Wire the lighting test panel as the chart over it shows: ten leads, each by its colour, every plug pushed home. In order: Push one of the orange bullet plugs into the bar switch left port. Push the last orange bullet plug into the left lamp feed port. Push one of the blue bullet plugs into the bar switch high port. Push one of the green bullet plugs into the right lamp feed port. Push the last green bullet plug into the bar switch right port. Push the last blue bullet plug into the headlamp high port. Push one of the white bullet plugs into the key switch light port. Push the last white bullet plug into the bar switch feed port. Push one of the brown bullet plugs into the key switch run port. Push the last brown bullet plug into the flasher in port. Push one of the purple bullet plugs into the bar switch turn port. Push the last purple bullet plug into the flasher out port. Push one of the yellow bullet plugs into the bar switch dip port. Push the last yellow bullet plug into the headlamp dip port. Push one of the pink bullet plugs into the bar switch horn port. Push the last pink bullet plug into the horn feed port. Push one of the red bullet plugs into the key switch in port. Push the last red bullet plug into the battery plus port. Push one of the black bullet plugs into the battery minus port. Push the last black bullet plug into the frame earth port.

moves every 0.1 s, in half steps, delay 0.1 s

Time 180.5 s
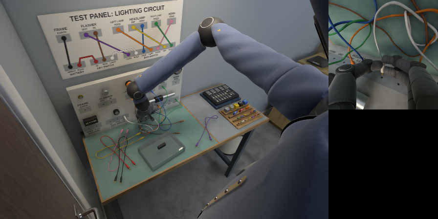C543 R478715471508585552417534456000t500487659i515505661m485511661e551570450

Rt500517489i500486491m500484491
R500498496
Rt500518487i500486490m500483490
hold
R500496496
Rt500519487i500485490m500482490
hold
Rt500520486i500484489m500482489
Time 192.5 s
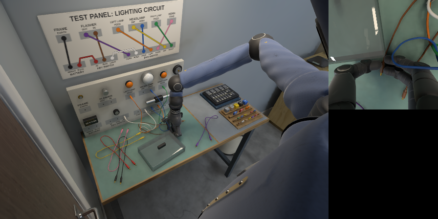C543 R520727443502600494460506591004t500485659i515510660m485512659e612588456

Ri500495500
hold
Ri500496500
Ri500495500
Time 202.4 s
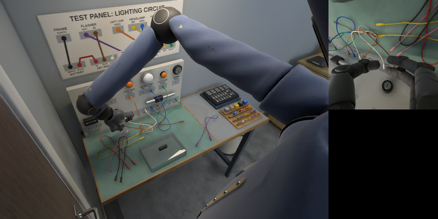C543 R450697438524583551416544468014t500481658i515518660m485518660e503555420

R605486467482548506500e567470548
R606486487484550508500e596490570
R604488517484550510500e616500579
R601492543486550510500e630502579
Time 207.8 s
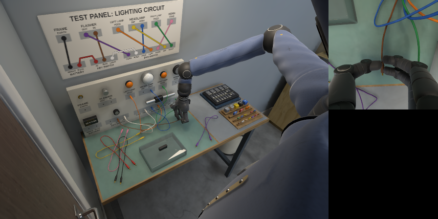C543 R531711460502600502456499590001t500486658i515506660m485512660e625575455

R474412427502460492500t500505498i500496498m500496498
R450428427500458496500t500505497m500495498e454462507
R428442430498458500500t500506497i500495498e434468508
R414452430496456500500m500494498e420474508
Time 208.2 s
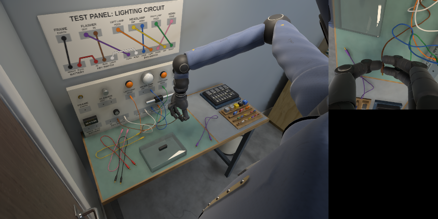C543 R521695445503600504430499572000t500486658i515506660m485511660e616566456

R406456434494456502500t500507496i500494497m500494497e420480506
R400458439494458502500t500508496m500493497e416482504
R397458447496458502500i500494496e408482500
R393460457496458502500t500509495i500493496m500492496e400480495
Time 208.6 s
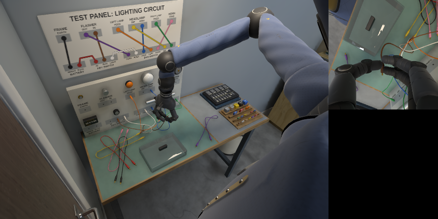C543 R499686433501600501411500545000t500487659i515505660m485511660e595561457

R387462467498460502500e398480491
R385462473500458500500t500510495i500492496m500491496e396480487
R385464475500458500500t500510494e393478481
R385468481504458500500t500511493i500492495m500490495e393474475
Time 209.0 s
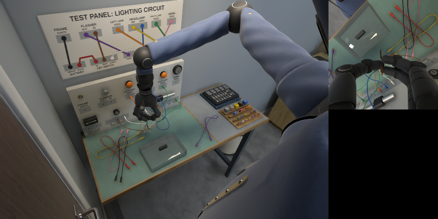C543 R473678427501600500401501514000t500487659i515505660m485511660e570555454

R388470489510456502500t500512493i500491495e395468469
R394480509524456503500i500491494m500489494e397456461
R401490531536454507500t500512492i500490494e405460458
R409498544544456511500t500513492e431476468
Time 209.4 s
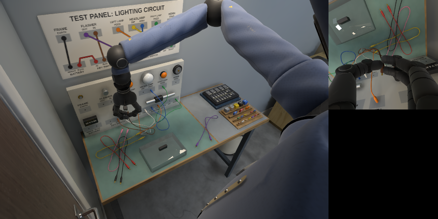C543 R452674429498599512401500484000t500487659i515504660m485511660e552548447

R421504554544460515500t500513491i500489493m500488494e451492477
R441512552534470513500t500514491e476506491
R459516545520484509500e488518498
R477514533510492506500t500515490i500489493m500487493
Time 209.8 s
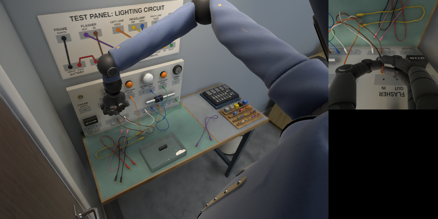C543 R434677442484592536410501457000t500487659i515504660m485511660e538545441

R488510518i500488493
Rt500516489i500488492m500486492
Ri500487492
R502498498502502502500t500515491i500489493m500487494
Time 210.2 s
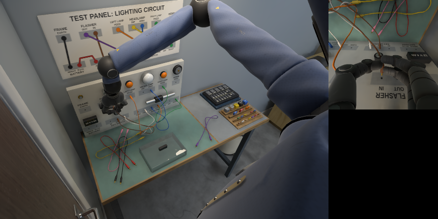C543 R432679445482591538410501456000t500487659i515504661m485510660e538547442

R500498498t500513491i500490493m500488494
R500498498t500514491
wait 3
R502496496
hold
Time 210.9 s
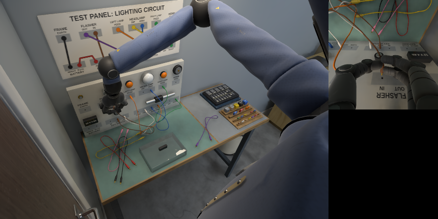C543 R433679445482590538410500456000t500487660i515504661m485510661e538547442

hold
hold
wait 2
R494494504
R488490512
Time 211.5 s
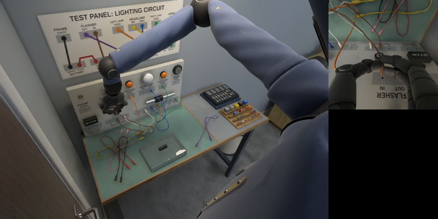C543 R432678446482590538410500456000t500487660i515504661m485510661e538547442

R488492510
R492498506
R496500504
R498500502
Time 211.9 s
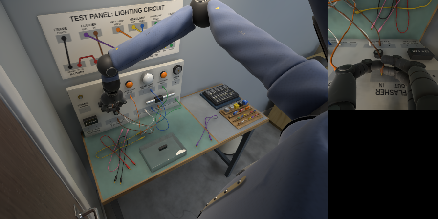C543 R431678448482591538410500457000t500487660i515504661m485510661e538547442

R496500502
R496500504t500515490i500488492m500487493
Rt500518488i500486491m500485492
Rt500520486i500485489m500483490
